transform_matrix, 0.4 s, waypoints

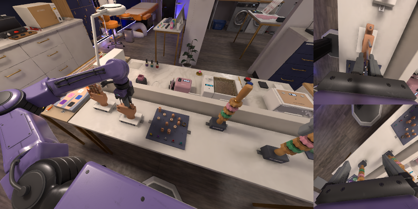R 319 -300 395, 0 0 -100, 50 87 0, 94. L 439 308 167, 0 0 -100, 100 5 0, 17. Base. Camera 122 25 618, 61 22 -76, 34 -94 0
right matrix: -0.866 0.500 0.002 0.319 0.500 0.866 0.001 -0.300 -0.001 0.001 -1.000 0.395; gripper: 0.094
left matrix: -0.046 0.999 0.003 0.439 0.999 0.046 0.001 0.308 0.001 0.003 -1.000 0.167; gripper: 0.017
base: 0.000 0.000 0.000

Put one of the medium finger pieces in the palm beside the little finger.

right matrix: -0.866 0.500 0.001 0.320 0.500 0.866 0.000 -0.299 -0.001 0.001 -1.000 0.395
left matrix: -0.045 0.999 0.001 0.439 0.999 0.045 -0.001 0.308 -0.001 0.001 -1.000 0.167; gripper: 0.027
